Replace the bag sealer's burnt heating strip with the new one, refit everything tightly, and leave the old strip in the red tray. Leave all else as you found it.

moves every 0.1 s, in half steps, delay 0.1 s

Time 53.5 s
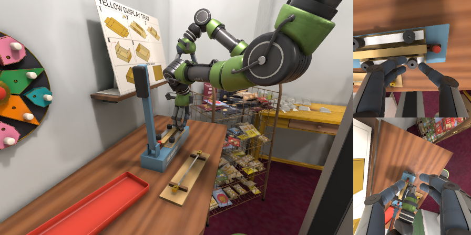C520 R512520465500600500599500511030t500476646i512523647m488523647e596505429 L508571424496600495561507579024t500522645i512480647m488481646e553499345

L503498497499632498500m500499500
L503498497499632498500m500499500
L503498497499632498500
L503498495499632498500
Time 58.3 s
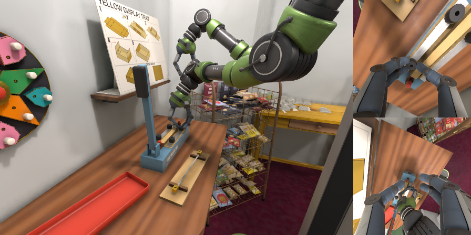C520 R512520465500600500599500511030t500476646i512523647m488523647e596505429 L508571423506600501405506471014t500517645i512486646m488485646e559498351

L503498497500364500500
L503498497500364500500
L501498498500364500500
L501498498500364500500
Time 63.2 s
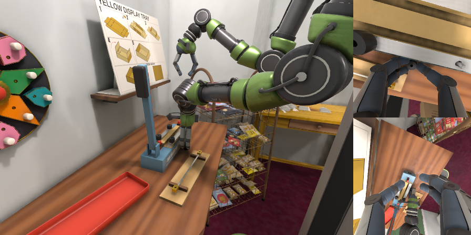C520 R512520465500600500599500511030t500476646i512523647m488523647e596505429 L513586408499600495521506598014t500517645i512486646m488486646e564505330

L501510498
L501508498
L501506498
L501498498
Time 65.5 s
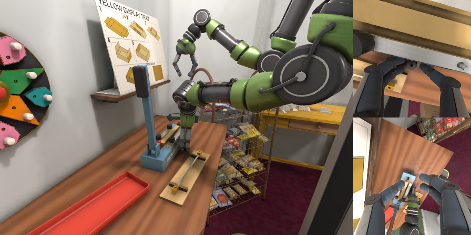C520 R511521463500600500599500512030t500476646i512523647m488523647e596505428 L513586408499600495521506598030t500524645i512477646m488477646e564505330

R456572386501484498500 L503464491
R451580377501484498500 L508452479502498499500
R450584375500482500500 L515442452502494499500
R450584375500482500500 L525436415504490499500
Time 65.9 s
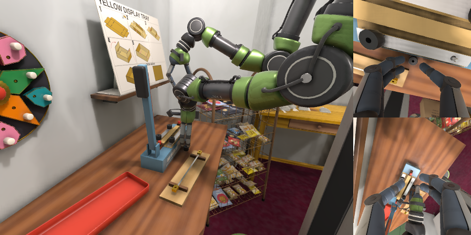C520 R504533446502600501598498520030t500476646i512523647m488523647e598506424 L514581407499600495521505598030t500524645i512477646m488477646e565506328

R450584375500482500500 L533434386504488499500
R450584373499484498500 L537434372506486498500
R450584375499484498500 L536440381506488498500
R452582379499484498500 L529452402504490499500
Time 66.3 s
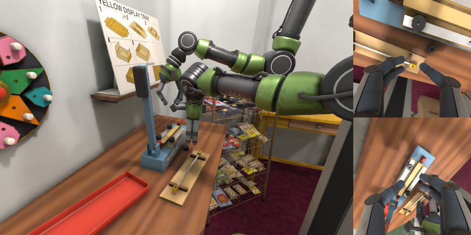C520 R495547425503600502595496530030t500476646i512523647m488523647e595505420 L518570391499600498514502599030t500524645i512477646m488477646e577507314

R458572394500484500500 L520468434502492499500
R466558414500488500500 L511482466
R477540442500492500500
hold
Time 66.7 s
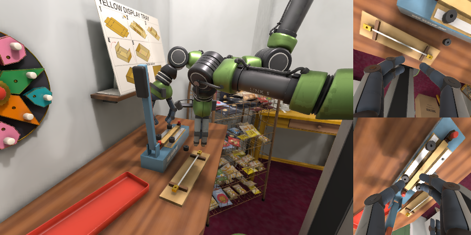C520 R488560406505600503592494538030t500476646i512523647m488523647e588504417 L522563378500600500509500600030t500524645i512477646m488477646e587506305

R497506488
hold
hold
hold
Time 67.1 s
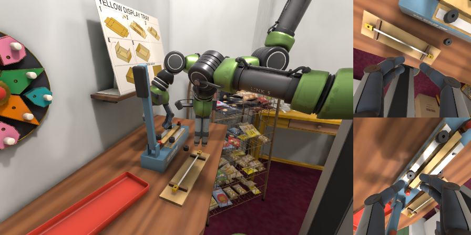C520 R486563402505600503592494540030t500476646i512523647m488523647e586503415 L522563377500600500509500600030t500524645i512477646m488477646e588506305

hold
hold
L501500502
R501500504
hold
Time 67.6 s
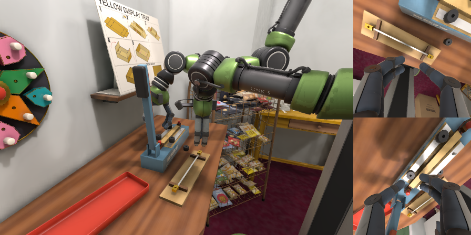C520 R486563402505600503592495540030t500476646i512523647m488523647e586503416 L522563377500600500509500600030t500524645i512477646m488477646e588506305

L502500501
R502498499
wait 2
R502500499
R500504500
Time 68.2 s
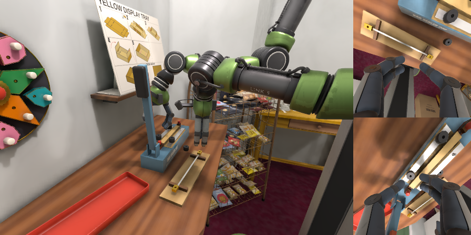C520 R486563402505600503592495540030t500476646i512523647m488523647e585503416 L522563378500600500509500600030t500524645i512477646m488477646e587506305

R500510500
R498512501
R498512501
R498512501498502501500
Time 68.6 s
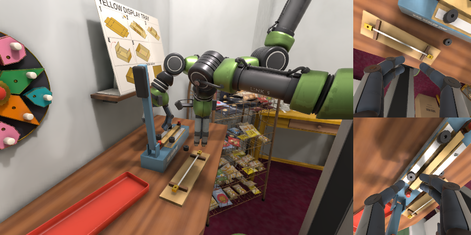C520 R485565402505600503592494540030t500476646i512523647m488523647e585503416 L522563378500600500509500600030t500524645i512477646m488477646e587506305

R500512500
R502512499
R502512501500500500500
R502512501
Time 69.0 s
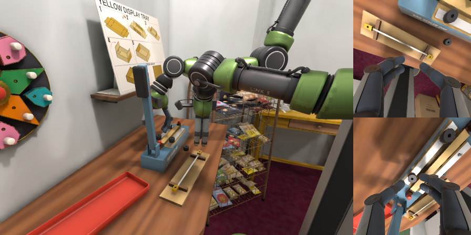C520 R485567402505600502592495539030t500476646i512523647m488523647e584502416 L522563378500600500509500600030t500524645i512477646m488477646e587506305

R502510501
R502510499
R502510499
R502512499
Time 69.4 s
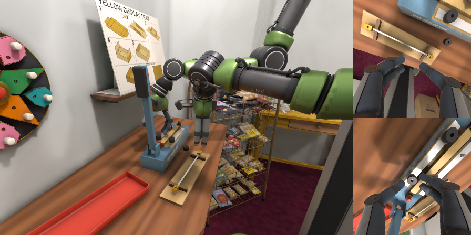C520 R485569403505600502592495539030t500476646i512523647m488523647e584502416 L522563378500600500509500600030t500524645i512477646m488477646e587506305

R502512499
R502512499
R502510499
R504512499
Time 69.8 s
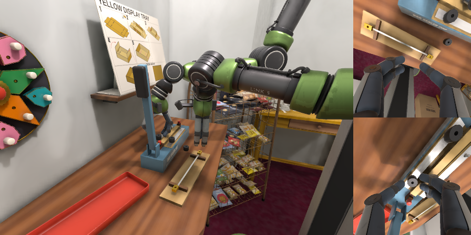C520 R485572403505600502592495539030t500476646i512523647m488523647e584502416 L522563378500600500509500600030t500524645i512477646m488477646e587506305

hold
R502506499
R502498499
hold
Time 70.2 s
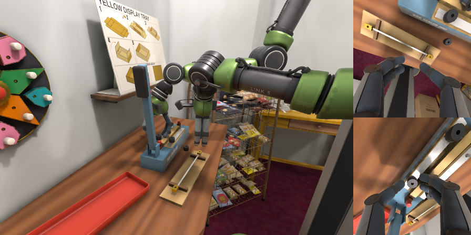C520 R485572402505600502592495539030t500476646i512523647m488523646e584502416 L522563378500600500509500600030t500524645i512477646m488477646e587506305

hold
hold
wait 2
R501496502t500505500i500495500m500492500
R501492502500496500500m500490500
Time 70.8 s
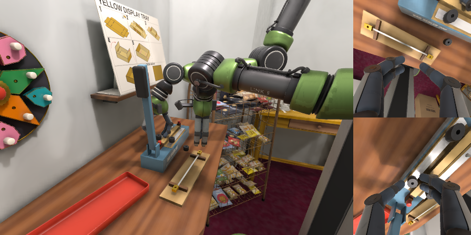C520 R485572402505600502592495539030t500476646i512523647m488523647e584502416 L522563378500600500509500600030t500524645i512477646m488477646e587506305

R501492502500476500500t500505500i500495500m500495500
R500494500500450500500t500506500i500495500m500495500
R502496499500418500500t500505500i500495500m500499500
R502498499500394500500t500503499i500498499m500498499
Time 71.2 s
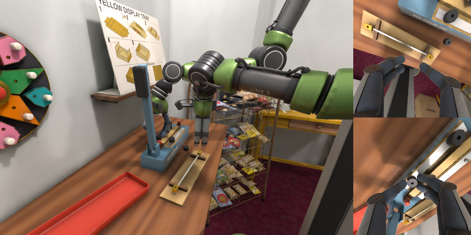C520 R485572403505600503586494550018t500481646i512518647m488516647e583502416 L522563378500600500509500600030t500524645i512477646m488477646e587506305

R504498499498378501500t500508496i500496498m500493497
R504498499498372501500t500513494i500493497m500490496
R504498499498370501500t500515494i500491497m500489496
R504498501498370501500t500515494m500489496
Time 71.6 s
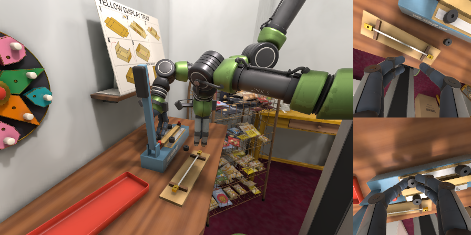C520 R485572402502600506537494593014t500483645i512514645m488514646e576499417 L522563378500600500509500600030t500524645i512477646m488477646e587506305

R504498501499370498500m500488496
R505498503499370498500
R505498503499370498500i500494498
R506498505499370498500
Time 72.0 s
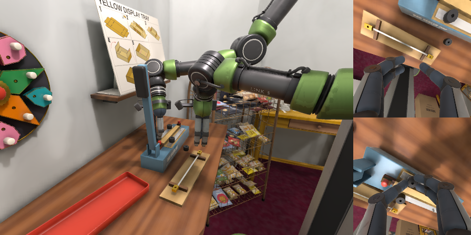C520 R485572402497600505463494593013t500484645i512512645m488514646e564493417 L522563378500600500509500600030t500524645i512477646m488477646e587506305

R504498505501370498500
R504498505502370499500
R504498505502368499500
R502498506502368499500
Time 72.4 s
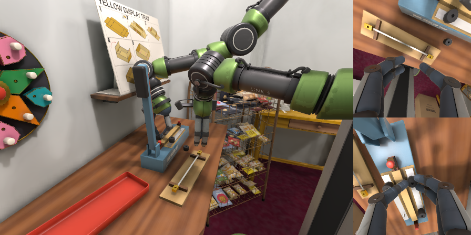C520 R486571402494600502409494541013t500484645i512512645m488514646e554485414 L522563378500600500509500600030t500524645i512477646m488477646e587506305

R502498506502370499500
R500498506502370499500
R500498506504370499500
R499498504504368501500
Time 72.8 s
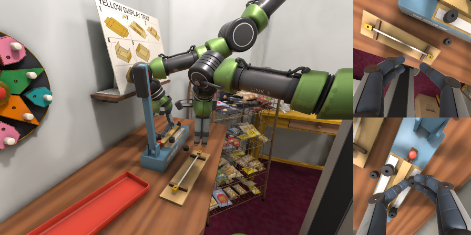C520 R486571402495600497406494466012t500484645i512512645m488514646e552483409 L522563378500600500509500600030t500524645i512477646m488477646e587506305

R499498504502368501500
R497498505502368501500
R497498503503370503500
R497498503503370503500
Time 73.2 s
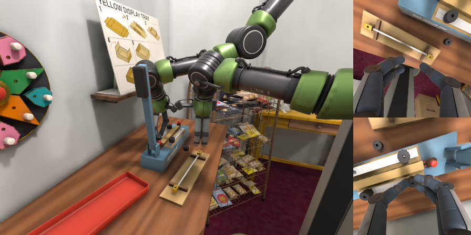C520 R486571403499600494456494410012t500484645i512513645m488514646e560489407 L522563378500600500509500600030t500524645i512477646m488477646e587506305

R497498503503370503500
R498498501501370502500
R498498501501370502500
R498498499501370502500
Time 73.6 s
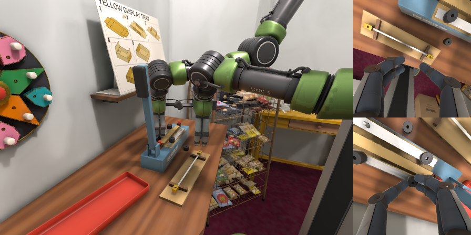C520 R485571403503600494531494405012t500484645i512513645m488514646e572497408 L522563378500600500509500600030t500524645i512477646m488477646e587506306

R499498498501370504500
R499498498501376504500
R499498498501412504500
R500498500
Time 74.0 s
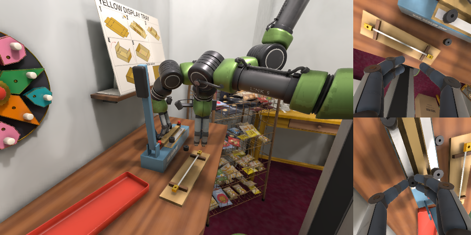C520 R485571403506600497588494453012t500484645i512513645m488514647e581501412 L522563378500600500509500600030t500524645i512477646m488477646e587506306

Rt500510496i500494498m500489496
Rt500509497i500495498m500490496
Rt500508497i500496498m500491496
Rt500510496i500495498m500489496
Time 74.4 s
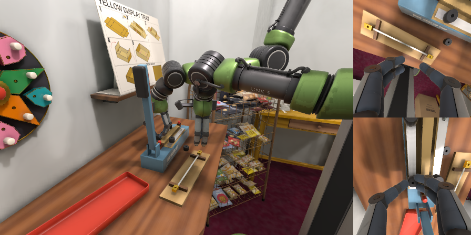C520 R485571403505600499596495471013t500484645i512513646m488515647e583502413 L522563378500600500509500600030t500524645i512477646m488477646e587506305

R502500499500504500500t500505498i500497499m500494498
R502500499500512500500t500500499i500499500m500499500
R502500499500536500500t500498500i500501500m500501500
R504500501500566500500t500497500i500503500m500503500
R504500501500596500500t500497500i500504500m500504500
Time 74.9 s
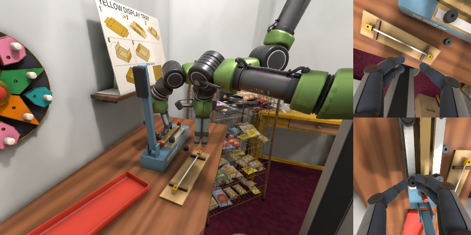C520 R485571403505600498593494464015t500483645i512514646m488516647e583502413 L522563378500600500509500600030t500524645i512477646m488477646e587506305

R504500501500618500500t500497500i500504500m500504500
R502498501502632501500t500497500i500503500
R502498501502636501500t500499500i500503500m500502500
R502496501502638499500t500499501i500503501
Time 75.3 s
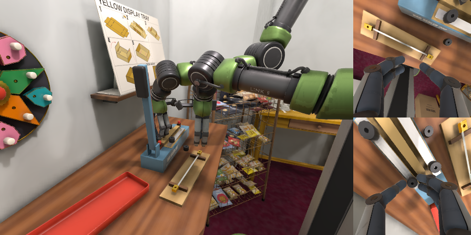C520 R485572403503600495554494416023t500479645i512518646m488520647e576499410 L522563378500600500509500600030t500524645i512477646m488477646e587506305

R502496501502638499500
R502496501502638499500
R503498503502638499500
R505498503500638500500
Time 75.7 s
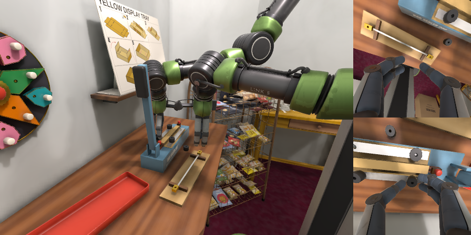C520 R485571403498600494476494403026t500478646i512520646m488521647e564492407 L522563378500600500509500600030t500524645i512477646m488477646e587506305

R504498501499638498500
R504496501499638498500
R504496501499636498500
R504496501499636498500
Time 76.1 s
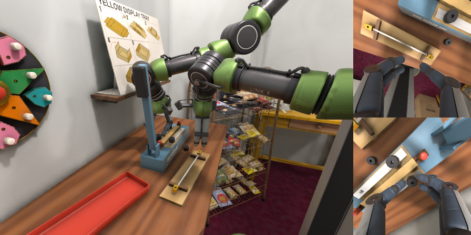C520 R485572403495600497413494451026t500478646i512521646m488521647e553484408 L522563378500600500509500600030t500524645i512477646m488477646e587506305

R504498499499638498500t500499500
R502498499500638500500
R504498499500638500500
R504498499498638501500
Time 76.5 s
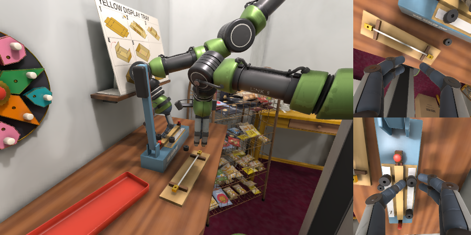C520 R485571403495600502405494529026t500478646i512521646m488521647e552484413 L522563378500600500509500600030t500524645i512477646m488477646e587506305

R504498499498638501500
R504498499498638501500
R502498499498638501500
R502498499498638501500
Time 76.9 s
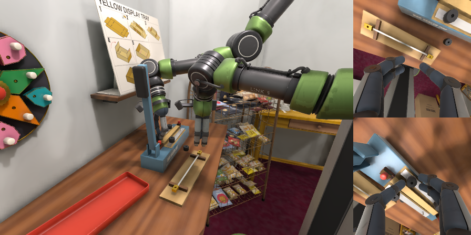C520 R485571403497600506456494590026t500477646i512521646m488521647e563492417 L522563378500600500509500600030t500524645i512477646m488477646e587506305

R502498499498636501500
R502498499498636501500
R502498499498638501500
R502498499499636502500
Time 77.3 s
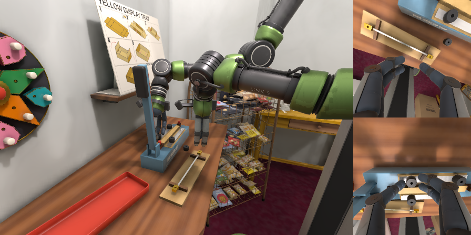C520 R485571403502600506535494594026t500477646i512521646m488521647e575499418 L522563378500600500509500600030t500524645i512477646m488477646e587506305

R502498499501632502500
R499498498499612502500
R499498496499572502500
hold
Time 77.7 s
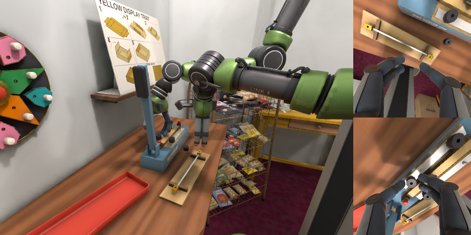C520 R485571403506600502590494543026t500477646i512521646m488521647e583502416 L522563378500600500509500600030t500524645i512477646m488477646e587506305

hold
hold
hold
hold
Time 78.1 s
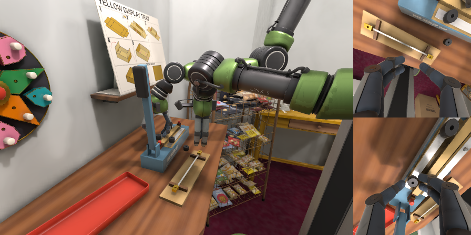C520 R485571403505600501596495529026t500477646i512521646m488521647e584502415 L522563378500600500509500600030t500524645i512477646m488477646e587506305

hold
hold
R504500501
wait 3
Rt500506500i500495500m500494500
R502498499
Rt500506500m500494500
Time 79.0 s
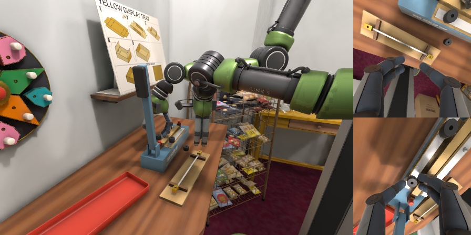C520 R485571403505600501595495529022t500480646i512519647m488519647e585503415 L522563378500600500509500600030t500524645i512477646m488477646e587506305

Rt500501499i500495500m500496499
Rt500504498i500499499
Rt500508497i500497499m500495498
Rt500511496i500495498m500494498
hold
R504498501500492500500t500511496i500495498m500493497
R504498501500470500500i500495498
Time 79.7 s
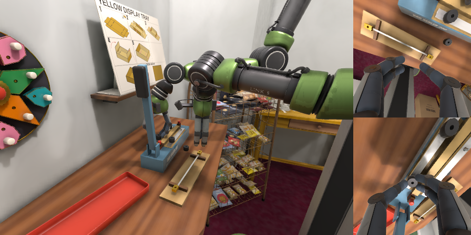C520 R485571402505600501595495529014t500483645i512514646m488515646e584502415 L522563378500600500509500600030t500524645i512477646m488477646e587506305

R504498501500440500500
R504498501500408500500
R504498501500384500500
R504498501500372500500
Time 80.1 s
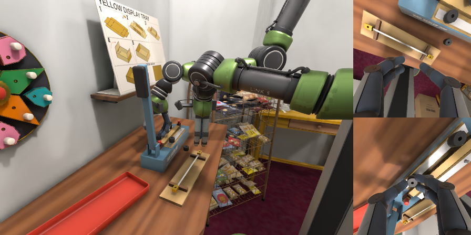C520 R485571402505600503583494555014t500483645i512514646m488514646e583502416 L522563378500600500509500600030t500524645i512477646m488477646e587506305

R506498500498366501500
R504498501498366501500
R504496501498366501500
R504496501498366499500
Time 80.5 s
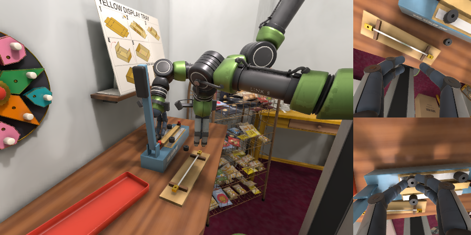C520 R485571402501600506523494597014t500483645i512514646m488514646e574498417 L522563377500600500509500600030t500524645i512477646m488477646e587506305

R504496501498366499500
R505496503499366498500
R505496503499366498500
R505496503499366498500
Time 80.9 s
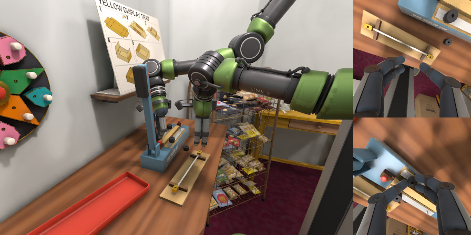C520 R486571402496600505447494585014t500483645i512514646m488514646e562491417 L522563378500600500509500600030t500524645i512477646m488477646e587506305

R505496503499366498500
R503496503501366498500
R503496503501366498500
R502496501502368499500
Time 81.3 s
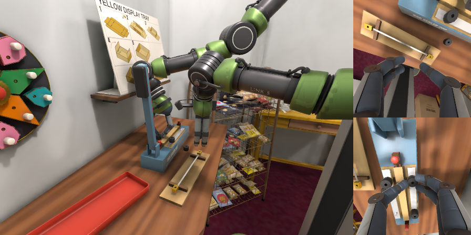C520 R486571403494600501403494522014t500483645i512514646m488514646e553484413 L522563378500600500509500600030t500524645i512477646m488477646e587506305

R502496501502368499500
R502496501502368499500
R502496501502368499500
R501498502500368500500
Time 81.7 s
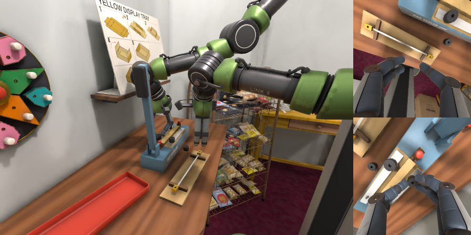C520 R486571403495600497415494447014t500483645i512514646m488514646e554485408 L522563378500600500509500600030t500524645i512477646m488477646e587506305

R502498501500366500500
R502498501502366499500
R502496499502366501500
R502496499502368501500
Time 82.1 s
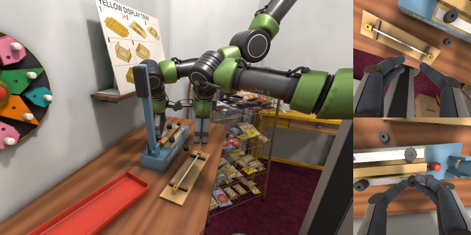C520 R485571403499600494477494403014t500484645i512514646m488514646e564492407 L522563378500600500509500600030t500524645i512477646m488477646e587506305

R502498499501368502500
R502498499500368500500
R504498499500368500500
R504498499499368502500
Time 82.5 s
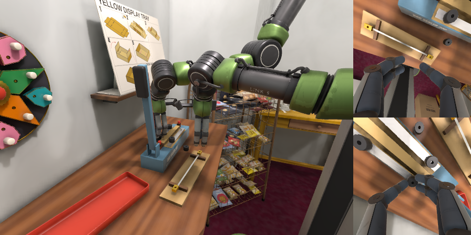C520 R485571403504600495553494415014t500484645i512514646m488514646e576499409 L522563378500600500509500600030t500524645i512477646m488477646e587506305

R504498499499384502500
R504498499499424504500
R504498501499464502500
R504498501
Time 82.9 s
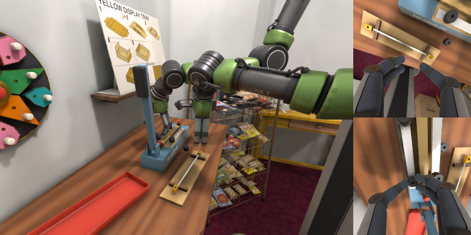C520 R485571403505600499594495467014t500484645i512514646m488514646e583502413 L522563378500600500509500600030t500524645i512477646m488477646e587506305

hold
Ri500494497m500494498
R502498501500500500500
hold
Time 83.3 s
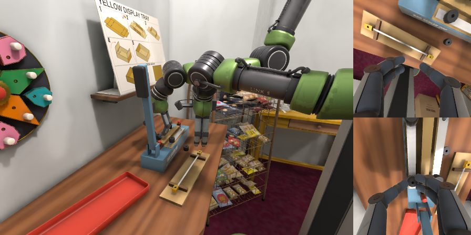C520 R485571403505600499596495472013t500484645i512514646m488514646e584502413 L522563377500600500509500600030t500524645i512477646m488477646e587506305

hold
hold
Rt500508497i500495499
R504498501498512499500t500504498i500498499m500497499
R505498503498526499500t500499500i500501500m500501500
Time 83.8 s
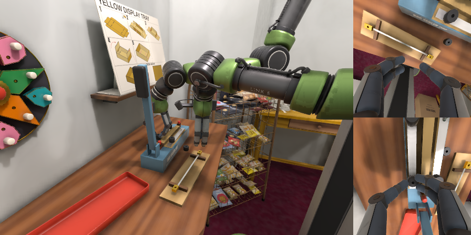C520 R485571403504600500596496472013t500484645i512514645m488515646e584502413 L522563377500600500509500600030t500524645i512477646m488477646e587506305

R505498503498554499500t500498500i500502500m500502500
R505500503498582501500t500498500i500503500m500503500
R504500501498610501500t500497500i500504500m500503500
R504500501500626500500i500502500
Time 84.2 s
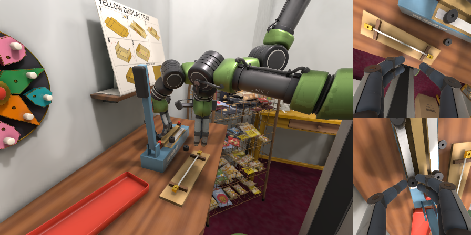C520 R485571403505600498586495449018t500482645i512516645m488517646e582501412 L522563378500600500509500600030t500524645i512477646m488477646e587506305

R502498499500634500500t500498500
R502498499502638499500i500501501m500502500
R502498501502638499500t500499500i500502501
R502496501502638499500t500499500i500503501
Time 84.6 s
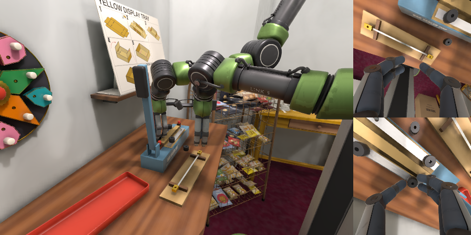C520 R486571403502600494526494404023t500479645i512518645m488519646e572497408 L522563378500600500509500600030t500524645i512477646m488477646e587506305

R504498501500638500500m500501500
R504498501500638500500
R504498501501638498500
R504496501501636498500
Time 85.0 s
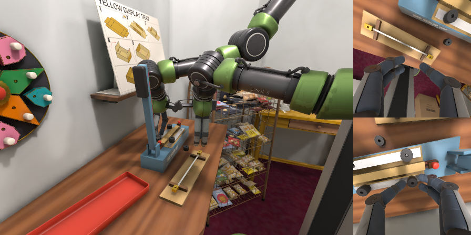C520 R486571403496600495448494415025t500478645i512520646m488521646e560489407 L522563378500600500509500600030t500524645i512477646m488477646e587506305

R502496501499636498500
R504498501500638500500
R502498501500638500500
R504498501499638498500
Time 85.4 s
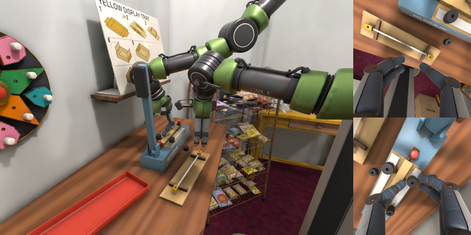C520 R485571403494600499402494479026t500478645i512521646m488521647e552483410 L522563378500600500509500600030t500524645i512477646m488477646e587506305

R504498499498638499500
R504498499498638499500
R502498499498638501500
R502498499500638500500
